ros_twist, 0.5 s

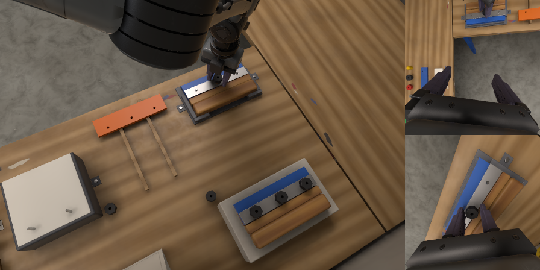R 491 -314 913, 0 -1 -100, 62 -78 1, 35. L 529 -17 1107, 13 -40 -91, -96 18 -21, 94. Base. Camera 225 -660 1552, 21 30 -93, 89 -46 5

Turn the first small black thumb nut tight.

right_twist: {linear: {x: 0.000, y: -0.001, z: 0.000}, angular: {x: 0.01, y: 0.00, z: 1.85}}
right_gripper: {position: 0.000}
left_twist: {linear: {x: 0.000, y: 0.000, z: 0.000}, angular: {x: 0.00, y: 0.00, z: 0.00}}
left_gripper: {position: 0.094}
cmd_vel: {linear: {x: 0.000, y: 0.000}, angular: {z: 0.000}}
